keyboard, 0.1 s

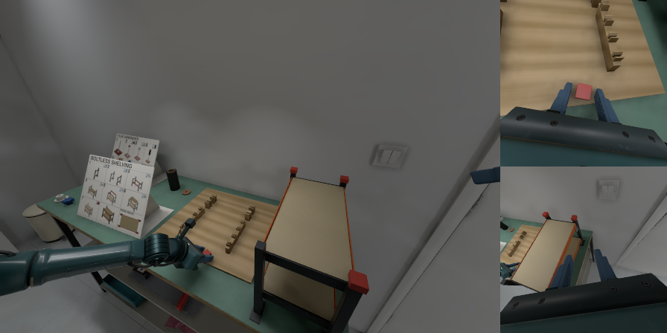R 386 126 224, -1 65 76, 100 -2 4, 40. L -162 548 401, 41 77 49, 76 0 -65, 43. Base. Head 10 26. Camera 575, 0 44 90, 100 0 0

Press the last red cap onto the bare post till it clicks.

-
